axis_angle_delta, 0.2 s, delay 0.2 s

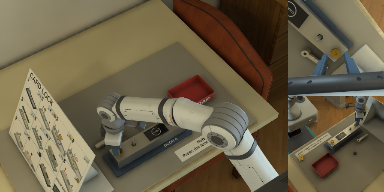R 532 328 898, 0 -1 -100, -84 55 0, 40. Camera -289 591 2261, 56 -25 -79, -45 -89 -3

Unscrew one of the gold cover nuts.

position: 0.0 -0.1 -1.0; rotation: 0.04 0.39 0.92 0.2
